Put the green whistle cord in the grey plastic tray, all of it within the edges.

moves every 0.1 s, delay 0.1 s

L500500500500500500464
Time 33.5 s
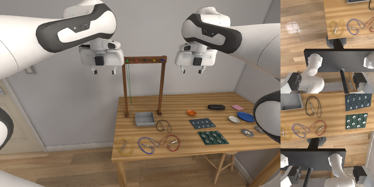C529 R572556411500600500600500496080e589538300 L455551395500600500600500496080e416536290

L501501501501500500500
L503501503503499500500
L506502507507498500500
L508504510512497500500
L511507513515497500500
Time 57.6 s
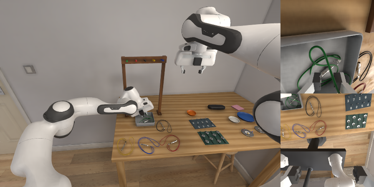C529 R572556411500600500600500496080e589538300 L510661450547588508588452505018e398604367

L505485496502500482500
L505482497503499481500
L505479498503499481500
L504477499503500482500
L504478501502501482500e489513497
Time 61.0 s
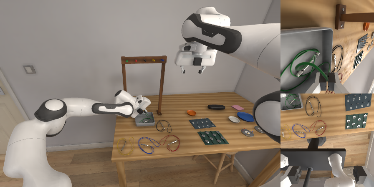C529 R572556411500600500600500496080e589538300 L511655449566574515574433509002e395595365

L495517501496495517500
L495515501496494517500
L496513501496494517500e523488498
L496511500495494516500
L495511500494494516500
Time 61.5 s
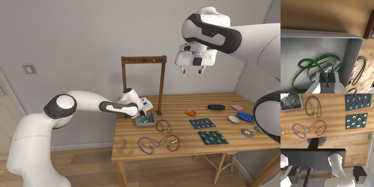C529 R572556411500600500600500496080e589538300 L509663450538592513589460523002e408587364

L496508500494495516500
L496506500494495516500
L495506500494494516500
L496505500494495515500
L498506500495496512500
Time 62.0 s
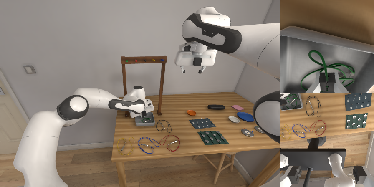C529 R572556411500600500600500496080e589538300 L506667450509600504593491536002e422587363

L498508499496497509500
L499506499
L500503499499500502500
L500500500
hold
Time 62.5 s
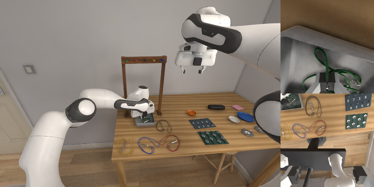C529 R572556411500600500600500496080e589538300 L505669450500600500592500539002e427589363

hold
L500500500500500499540
L500500500500500499540
L500500500500500500540
L500500500500500500540
L500500500500500500540
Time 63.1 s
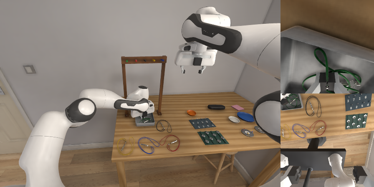C529 R572556411500600500600500496080e589538300 L506669450500600500592500539014e427589364

L499500500500500500535
hold
L500500500
L500499501
L500495500
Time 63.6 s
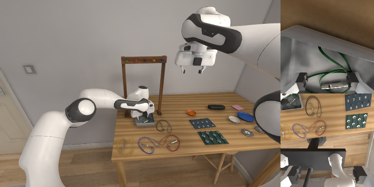C529 R572556411500600500600500496080e589538300 L505669450500600500592500539060e427589363

L501490499
L501480499
L501473498
L503463495e497485494
L505458490
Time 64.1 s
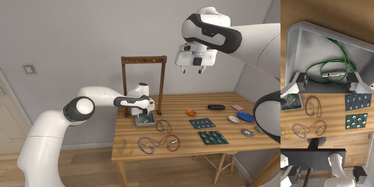C529 R572556411500600500600500496080e589538300 L506659449500600500592500539060e426584361

L507453487
L509453485
L507460488
L505472491
L502486495
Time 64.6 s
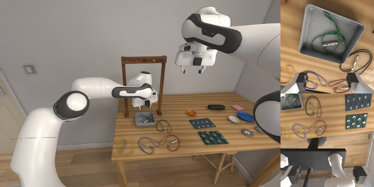C529 R572556411500600500600500496080e589538300 L509636442500600500592500539060e426573356

L501496498
L500500501
hold
hold
hold
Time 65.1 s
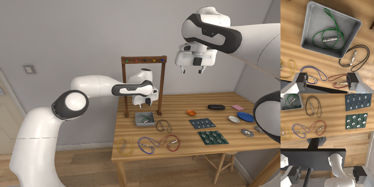C529 R572556411500600500600500496080e589538300 L510633442500600500592500539060e427573355

hold
hold
hold
hold
hold
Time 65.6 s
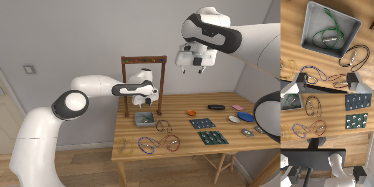C529 R572556411500600500600500496080e589538300 L510633441500600500592500539060e427573355

hold
hold
hold
hold
hold
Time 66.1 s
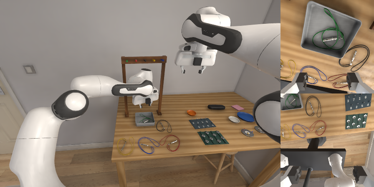C529 R572556411500600500600500496080e589538300 L510633441500600500592500539060e427573355

done
